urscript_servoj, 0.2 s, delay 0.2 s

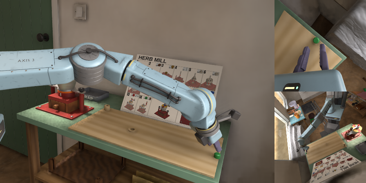R joints -7 80 -53 47 70 55 112, 860 -101 61, 57 8 -82, 13 -99 0, 30. Torso joints 481. Base. Camera 410 -625 429, 29 91 -30, 96 -28 7
servoj([-0.1207, 1.3981, -0.9232, 0.8145, 1.2298, 0.9536, 1.9464])
rq_move(150)
set_torso([0.481])
set_base([0.000, 0.000, 0.0000])

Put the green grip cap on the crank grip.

servoj([-0.1128, 1.4145, -0.9286, 0.7789, 1.2234, 0.9540, 1.9705])
